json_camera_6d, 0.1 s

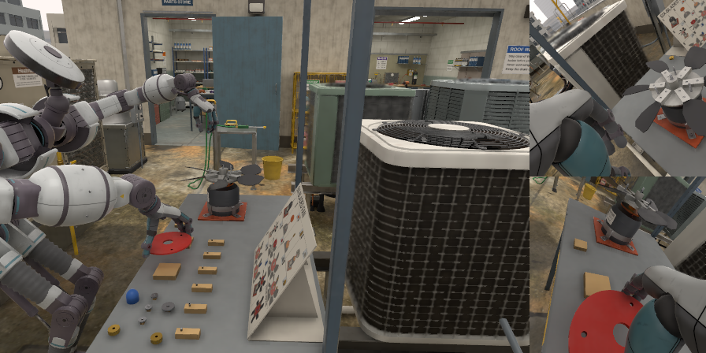R -318 217 1111, -2 95 31, 52 -26 81, 119, tips 22 -26 145, 31 141 147, 6 139 150. L -297 -237 1696, -1 95 31, -93 -12 34, 27, tips 21 -35 153, 34 -81 155, 9 -82 155. Base. Camera 637, 2 -95 -31
{"right": {"position": [-0.318, 0.217, 1.111], "rotation": [-0.853, -0.175, 0.492, 0.522, -0.255, 0.814], "gripper": 0.119, "thumb": [0.022, -0.026, 0.145], "index": [0.031, 0.141, 0.147], "middle": [0.006, 0.139, 0.150]}, "left": {"position": [-0.297, -0.237, 1.696], "rotation": [-0.361, 0.289, -0.887, -0.933, -0.124, 0.339], "gripper": 0.027, "thumb": [0.021, -0.035, 0.153], "index": [0.034, -0.081, 0.155], "middle": [0.009, -0.082, 0.155]}, "base": [0.000, 0.000, 0.000]}

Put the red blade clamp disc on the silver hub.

{"right": {"position": [-0.318, 0.160, 1.152], "rotation": [-0.857, -0.173, 0.485, 0.514, -0.259, 0.818], "gripper": 0.119, "thumb": [0.021, -0.019, 0.147], "index": [0.030, 0.133, 0.150], "middle": [0.006, 0.135, 0.150]}, "left": {"position": [-0.297, -0.237, 1.697], "rotation": [-0.361, 0.288, -0.887, -0.933, -0.124, 0.339], "gripper": 0.026, "thumb": [0.022, -0.035, 0.153], "index": [0.033, -0.081, 0.155], "middle": [0.009, -0.082, 0.155]}, "base": [0.000, 0.000, 0.000]}
